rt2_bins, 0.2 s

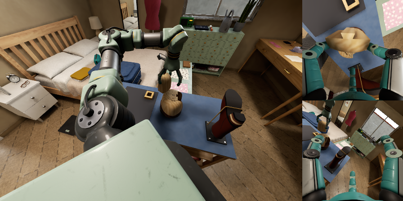R 462 -169 489, 43 90 -7, 90 -43 6, 142, tips 0 -82 147, 71 41 147, -71 41 147. L 437 441 298, 6 7 -100, 69 72 9, 100, tips 0 45 145, 51 -38 145, -57 -33 147. Base. Head 58 49. Camera 67 67 688, 35 56 -76, 85 -53 0

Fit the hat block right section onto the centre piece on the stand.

0 128 128 128 128 128 128 0 128 128 128 128 128 128 128 128 128 156 99 130 127 121 171 102 128 128 128 128 128 128 128 128 128 128 128 128 128 128
